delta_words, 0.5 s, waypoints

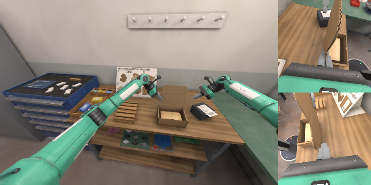R 409 434 556, -70 70 10, 14 0 99, 0. L 169 434 557, 69 71 -9, -13 0 -99, 3. Base. Camera 593, 0 56 83, 100 0 0

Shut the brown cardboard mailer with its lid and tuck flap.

R left 2 up 1 near 1 L left 1 up 1 tipaway 0 close 2
